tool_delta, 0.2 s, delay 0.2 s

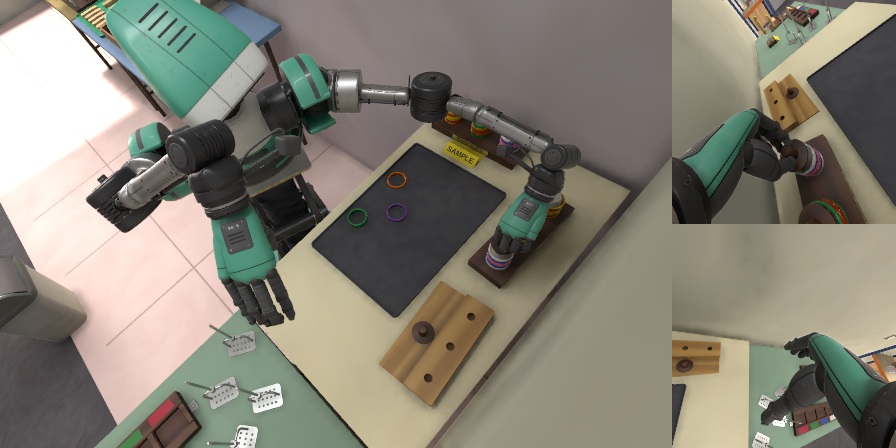R -190 515 220, 0 100 0, 25 0 -97, 96, tips 15 -12 123, 21 106 124, 4 106 125, -13 107 122, -28 104 102. L 228 845 415, -2 100 -2, 67 3 74, 14, tips 15 -30 124, 22 -59 126, 4 -58 125, -12 -52 121, -28 -54 109. Base. Camera 985, -17 85 50, 98 20 0

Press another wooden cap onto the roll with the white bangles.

R500500500 L500499521499500500487t501485496i499510496m500505498r500500500l500499500
